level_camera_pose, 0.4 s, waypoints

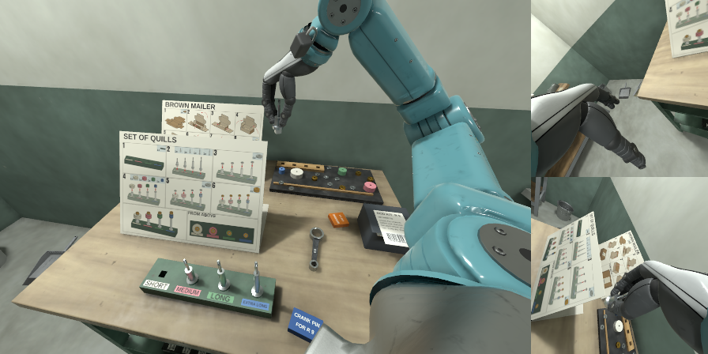R 29 158 434, 0 100 1, -65 -1 76, 9, tips 15 34 125, 24 59 125, 6 59 125. L -466 311 38, 0 100 0, 72 0 -70, 96, tips 15 12 123, 21 -106 124, 4 -106 125. Base. Head -46 36. Camera 1311, 0 59 81, 100 0 0
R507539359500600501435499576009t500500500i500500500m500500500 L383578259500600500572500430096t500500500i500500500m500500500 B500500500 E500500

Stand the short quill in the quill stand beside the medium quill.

R479549334500600500439500579000t501516495i499493498m500492497 E501500
